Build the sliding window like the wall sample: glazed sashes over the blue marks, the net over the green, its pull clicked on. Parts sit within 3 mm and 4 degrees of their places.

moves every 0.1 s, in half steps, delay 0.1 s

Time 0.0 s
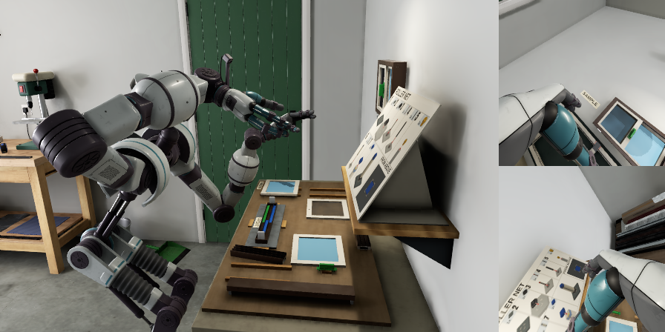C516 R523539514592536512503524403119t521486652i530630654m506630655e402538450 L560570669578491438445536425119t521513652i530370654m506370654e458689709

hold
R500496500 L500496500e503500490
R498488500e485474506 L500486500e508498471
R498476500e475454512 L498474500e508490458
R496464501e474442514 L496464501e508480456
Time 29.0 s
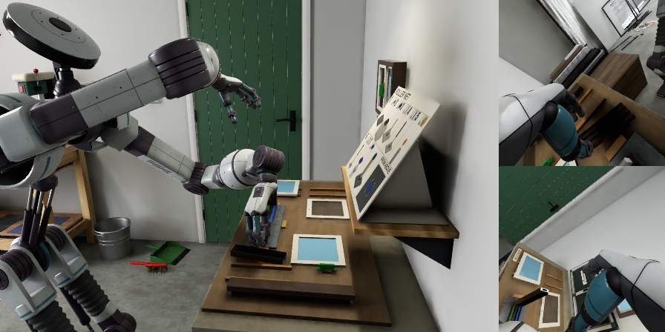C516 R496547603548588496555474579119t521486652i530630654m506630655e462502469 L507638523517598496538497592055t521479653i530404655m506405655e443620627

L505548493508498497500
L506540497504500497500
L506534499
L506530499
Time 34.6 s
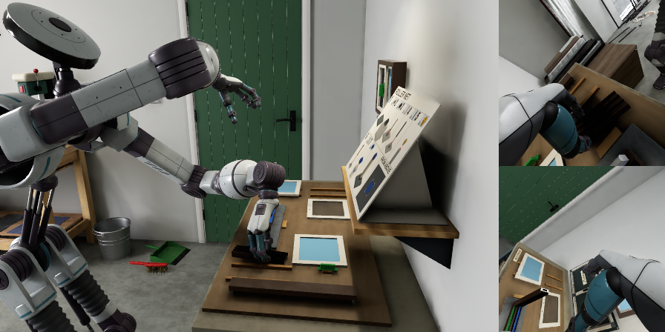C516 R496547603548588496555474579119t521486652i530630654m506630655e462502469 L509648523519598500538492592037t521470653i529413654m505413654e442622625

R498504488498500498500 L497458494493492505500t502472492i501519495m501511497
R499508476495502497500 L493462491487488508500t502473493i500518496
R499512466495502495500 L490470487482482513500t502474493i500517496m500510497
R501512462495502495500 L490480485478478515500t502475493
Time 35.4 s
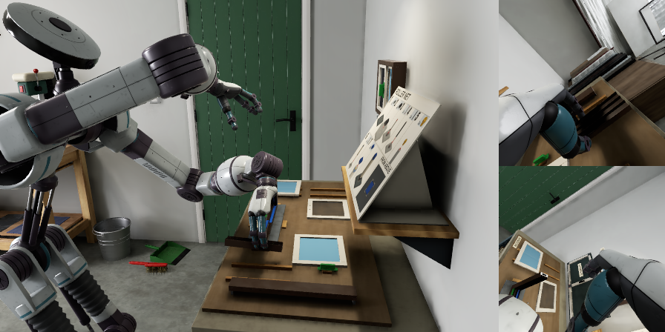C516 R497552588554583488556475579119t521486652i530630654m506630655e461501459 L505634518500597476509524597037t521471653i530414654m506414654e435627627

R506514457495504497500 L493476507479480523500
R508514456495506497500 L493474511481480525500
R510512456498506498500 L492474515481480525500
R512512458498506498500 L493472521481482525500
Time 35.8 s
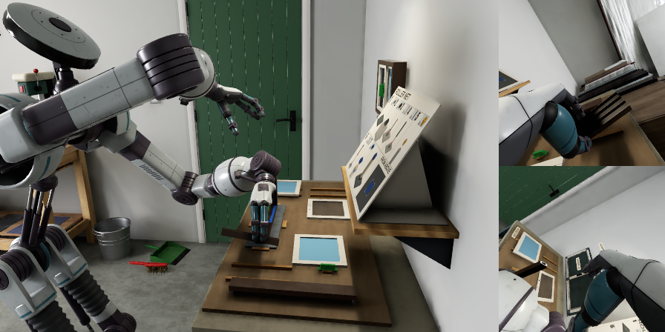C516 R498555579555582484558476578119t521486652i530630654m506630655e460501453 L503629520489592463491536593037t521471653i530414654m506414654e429631629

R512514458498506498500 L495474523484482527500
R514514458498506498500 L497474525486482526500
R514516458500506500500 L498476527486482528500
R514516458500506500500 L498478527486482528500
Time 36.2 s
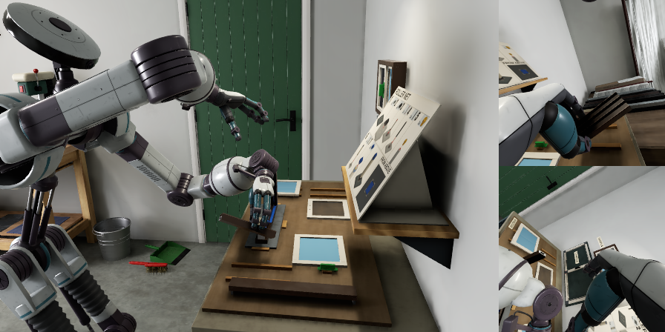C516 R501558570555581482561476575119t521486652i530630654m506630655e459502445 L501623525477584450471543585037t521471653i530414654m506414654e423633632

R514516458500508500500 L498478529486480528500t502475493
R514516458500508502500 L498480531486480528500
R514516460502508502500 L501484532486482528500
R514516460502508502500 L503486532486482528500e467512507
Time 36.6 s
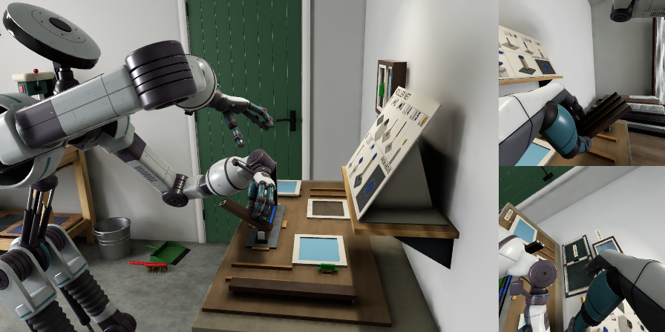C516 R504561560554582479565475572119t521486652i530630654m506630655e458505438 L501618531469572438450543575037t521471653i530414654m506414654e416635635

R514518460502508502500 L505490532488482528500t502473493i500516496
R514520460502508502500 L504492530488482528500
R514522460502510502500 L504496530488480530500
R514522460502510502500 L504496530488480530500
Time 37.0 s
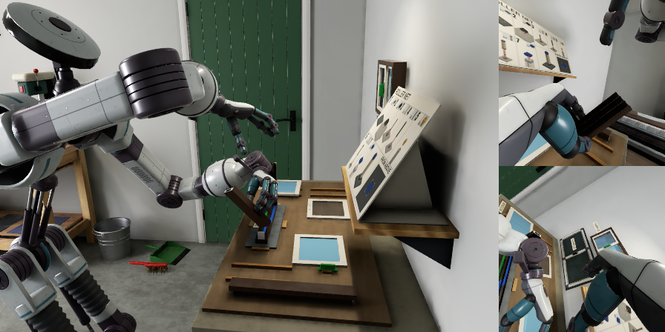C516 R507566551551583478570475567119t521486652i530630654m506630655e456508432 L502616537464558426431537562037t521471653i530414654m506414654e409637638

R512522460505510503500 L506500529488482528500
R512522460505510503500 L506504527488482528500
R512524460505510503500 L508508525488480528500
R510524460502510502500 L507510523488480528500
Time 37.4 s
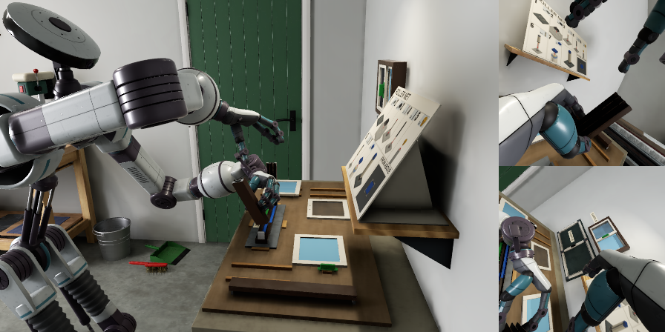C516 R510572541547585477576474560119t521486652i530630654m506630655e455513425 L504616544466541415415524546037t521471653i530414654m506414654e401638640

R510526460502510502500 L509514521486480526500
R509526462505510503500 L509514519486480526500
R509524464505510503500 L508518517488482526500
R508520469504508501500 L508516515491484521500
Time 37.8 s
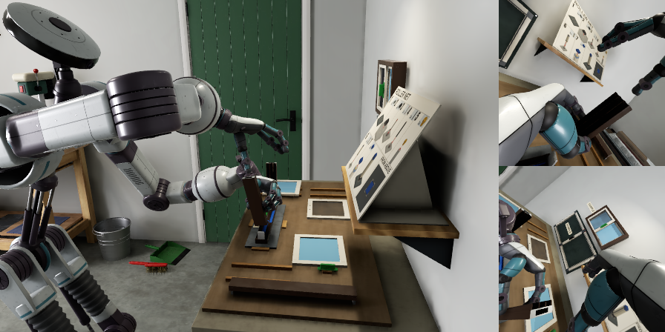C516 R512577534544587476580474554119t521486652i530630654m506630655e453517419 L505618547471527408406512533037t521471653i530414654m506414654e393641640

R506520475502508502500 L508516511492486517500
R505516477502506502500 L505514507492490515500
R504510485502504502500 L503508506493492511500
R503506490 L503506504497494507500
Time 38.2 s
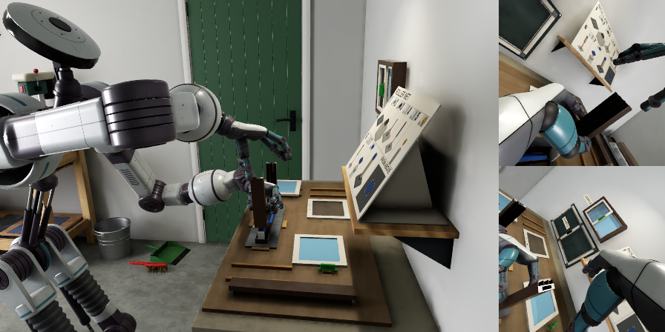C516 R513580529542588476583474550119t521486652i530630654m506630655e452520416 L507621549476519405403502525037t521471653i530414654m506414654e389642640

R501504494500502500500
hold
R500502500 L500500502500500502500
hold
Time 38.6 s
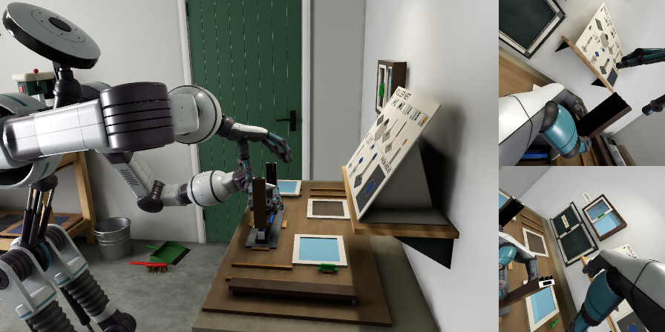C516 R513581528542588476583474549119t521486652i530630654m506630655e451520415 L507621550477518404403501524037t521471653i530414654m506414654e388642640

L500500500
hold
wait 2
L500502502498500500500
L500506502
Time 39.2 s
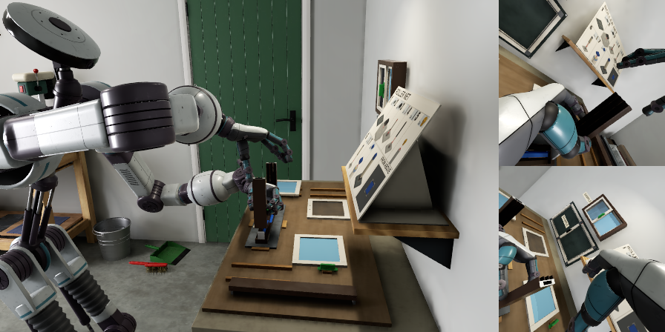C516 R513581528542588476583474549119t521486652i530630654m506630655e451520415 L507621550477518404403501524037t521471653i530414654m506414654e388642640

L501510504496502501500
L503512504
L503512504498502500500
L500510502
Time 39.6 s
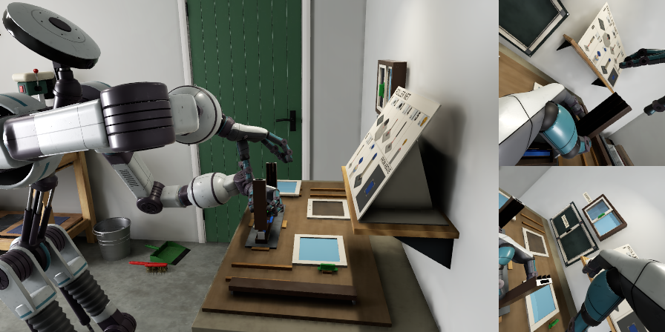C516 R513581528542588476583474549119t521486652i530630654m506630655e451520415 L508624550475516404403501525037t521471653i530414654m506414654e388643638

L500510502
L500512500
L500512500
L500512500
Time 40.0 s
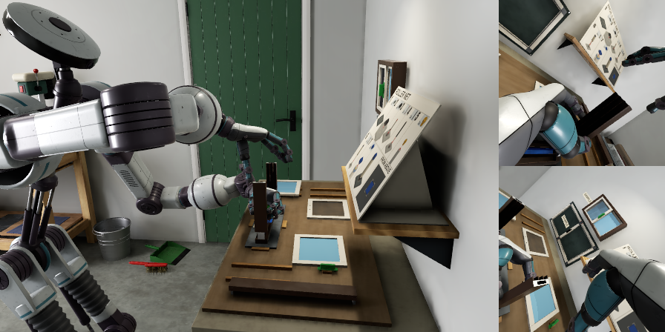C516 R513581528542588476583474549119t521486652i530630654m506630655e451520415 L508627551475516404403501525037t521471653i530414654m506414654e388644638

L500510500
L500510500
L500510500
L500512500
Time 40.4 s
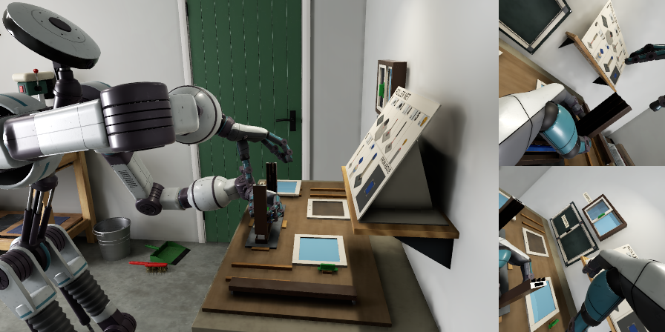C516 R513581528542588476583474549119t521486652i530630654m506630655e451520415 L508629551475516404403501525037t521471653i530414654m506414654e387644637

L500512500
L500512500
L500510498
L500512498
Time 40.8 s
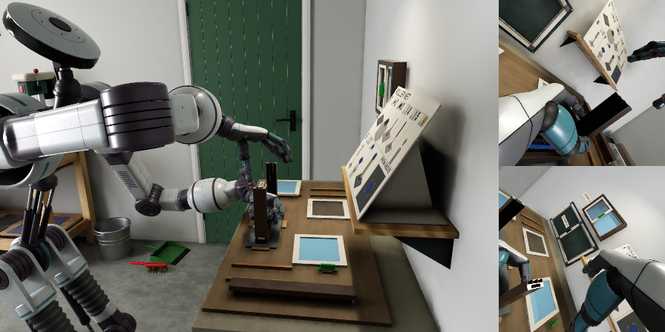C516 R513581528542588476583474549119t521486652i530630654m506630655e452520415 L508631551475516404403501525037t521471653i530414654m506414654e387645636

L500512500
L500512500
L500510500
L500512500
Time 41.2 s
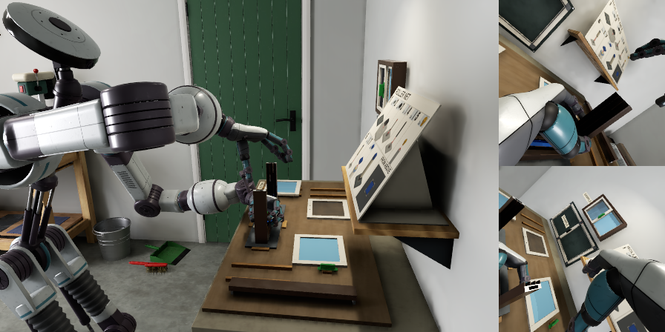C516 R513581528542588476583474549119t521486652i530630654m506630655e451520415 L508633551475515404403501525037t522471653i530414654m506414654e386645635

L500500498
L500498498
hold
hold
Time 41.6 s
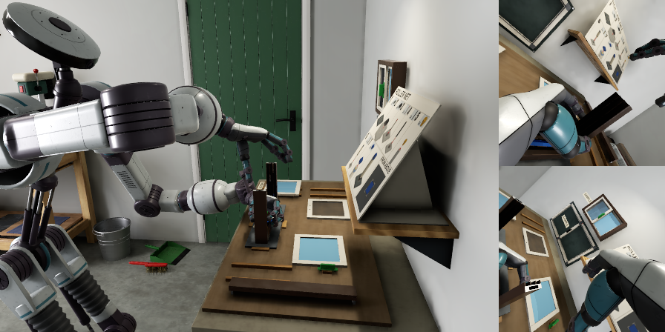C516 R513581528542588476583474549119t521486652i530630654m506630655e452520415 L508633551475516404403501525037t521471653i530414654m506414654e386645636

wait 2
Lt501487497i499508498m500505499
Lt501500500i500501500m500501500
Lt500501500i500499500m500499500
hold
Lt499500500i500499500m500499500
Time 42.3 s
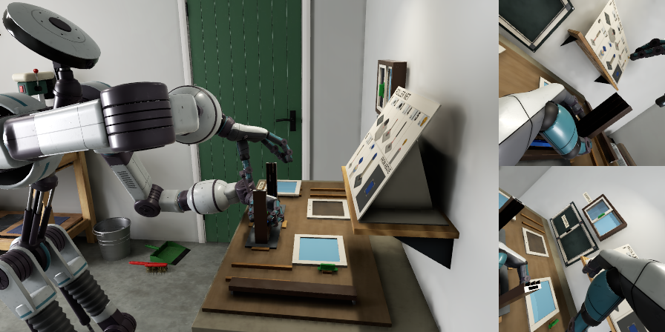C516 R513581528542588476583474549119t521486652i530630654m506630655e451520415 L508633551475516404403501525041t522474653i530412655m506412654e386645635

Li500499500m500499500
Lt500504500i500495500m500495500
Lt500508500i500490500m500490500
Lt500509500i500492500
Lt500505500m500495500
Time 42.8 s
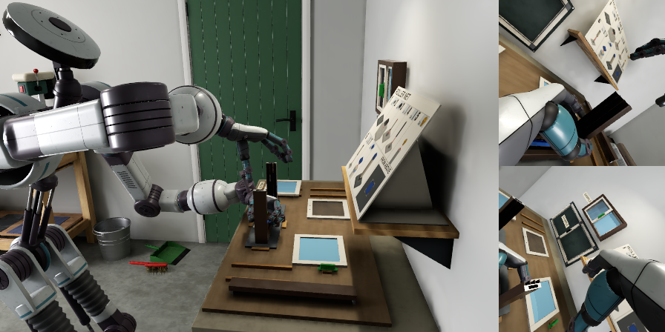C516 R513581528542588476583474549119t521486652i530630654m506630655e451520415 L507633551475516404403501525056t521480653i530403655m506404655e386645635

hold
hold
hold
hold
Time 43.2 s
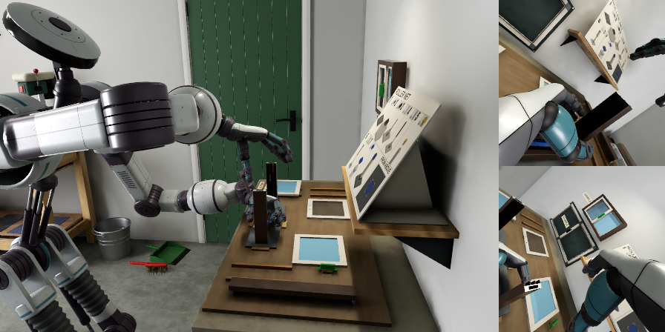C516 R513581528542588476583474549119t521486652i530630654m506630655e451520415 L507633551475516404403501525059t521482653i530403655m506402655e386645635

hold
hold
Ri498500500m500488500
Ri495500500m500458491
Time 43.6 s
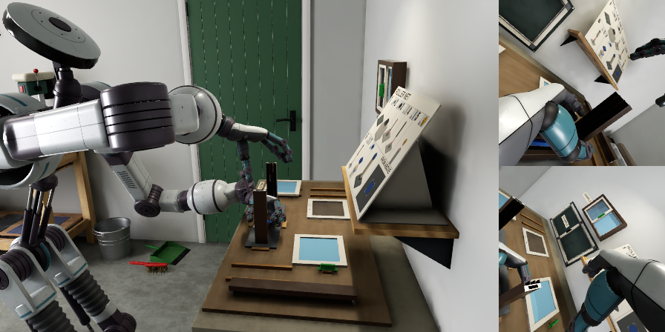C516 R513581528542588476583474549119t521486652i529630654m506623655e451520415 L508633551475516404403501525059t521482653i530403655m506402655e386645635

Ri493500499m501433464
Ri494500499m502440445
Rm501468454
Rm501491473
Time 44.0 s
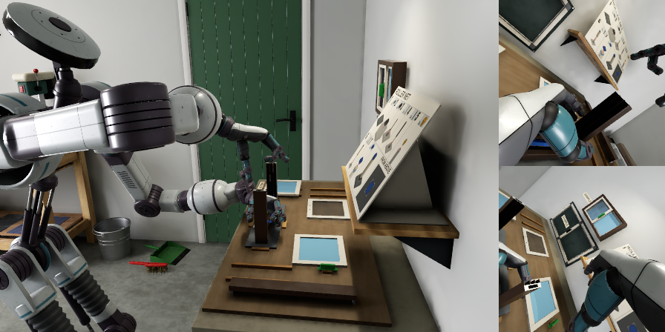C516 R513581528542588476583474549086t521486652i522629653m508555600e451520415 L507633551475516404403501525059t521482653i530403655m506402655e386645635

Rm501498489
hold
hold
Rt500503501i499490502 L505498518t500496500i499503500m500503500
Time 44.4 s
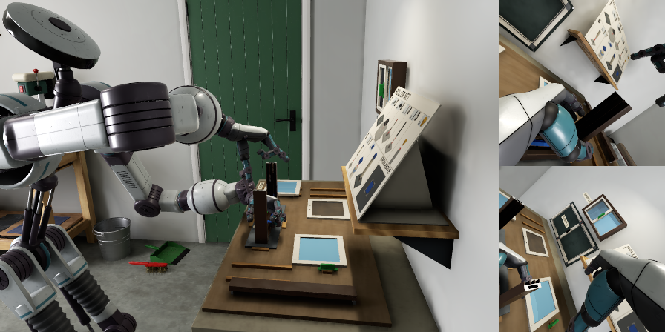C516 R513581528542588476583474549085t521486652i522629653m508554593e451520415 L508633551475516404403501525059t521482653i530403655m506402655e386645635

Rt500506501i500486502 L509494535t501492500i499504500m500502500
Rt500509501i500485501 L513492547t500497500i500501500
Rt500510500i500488500 L513492551t500497500i500502500m500501500
R498500500t500511500i500489500 L514490555503498495500t500502500i501500500
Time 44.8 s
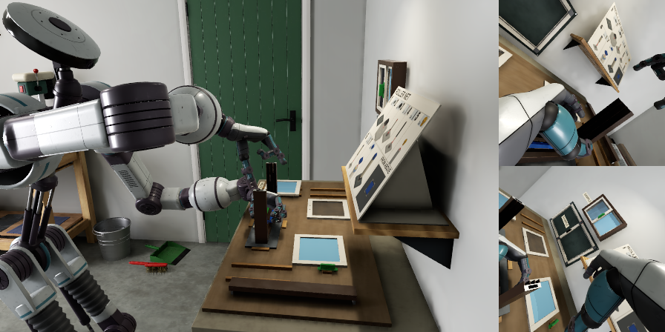C516 R513581528542588476583474549065t522497653i522611654m508554593e451520415 L510631561476516404403501525051t522477653i530406655m506405654e387643639

R498500498502502500500t500511500i500489496 L511490551507496491500i500501500m500501500
R495500497t500511500i501489490 L505492534514494482500
R493502495504504501500t500510499i502490485 L496496513519492475500
R495506495505506505500t500510494i502491485 L492494501518490471500
